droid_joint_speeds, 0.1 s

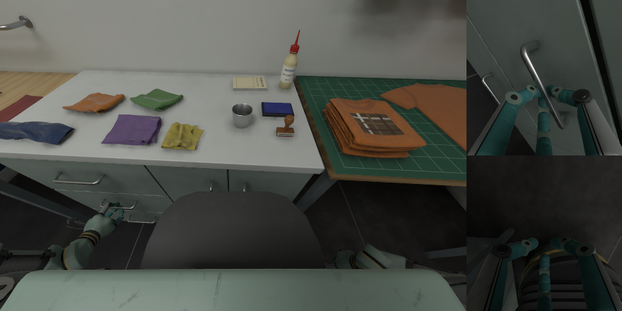R joints -17 73 -51 114 -164 52 73, 133 -419 -21, 0 0 -100, -87 50 0, 24, tips 0 -20 147, 18 10 146, -17 10 147. L joints 45 76 -127 101 -42 -68 -7, 344 509 81, 86 8 -51, 51 5 86, 1, tips 0 12 145, 6 -4 146, -4 -4 146. Torso joints 136. Base. Head 0 52. Camera 98 1 763, 62 0 -79, 0 -100 0

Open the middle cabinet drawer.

[-0.02, 0.01, 0.00, 0.02, -0.02, 0.01, 0.02, 0.83, 0.000, 0.000, 0.000, 0.000, 0.000, 0.000, 0.000, 0.000, 0.000, 0.00, 0.00, 0.00, 0.00, 0.00, 0.00, 0.00, 0.81, 0.000, 0.000, 0.000, 0.000, 0.000, 0.000, 0.000, 0.000, 0.000, 0.000, 0.000, 0.000, 0.00, 0.00, 0.00]
